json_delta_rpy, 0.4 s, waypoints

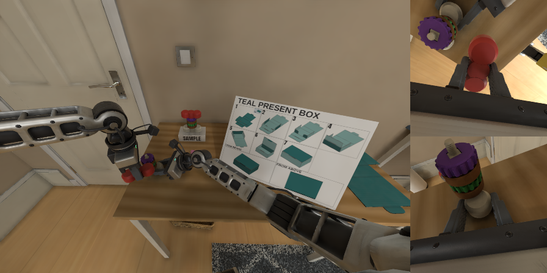R 513 100 17, 34 82 -47, 92 -39 0, 41. L 434 142 107, 0 0 -100, -98 -21 0, 33. Base. Camera 123 -17 484, 75 -16 -64, -20 -98 0

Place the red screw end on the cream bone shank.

{"right": {"position": {"x": -0.1, "y": 0.0, "z": -0.2}, "rotation": {"roll": -0.1, "pitch": 0.1, "yaw": 0.0}, "grip": 0.28}, "left": {"position": {"x": 32.1, "y": -9.1, "z": 31.4}, "rotation": {"roll": 0.1, "pitch": 0.0, "yaw": 1.2}, "grip": 0.00}, "base": {"forward": 0.1, "left": 0.0, "turn_left": 0.0}}
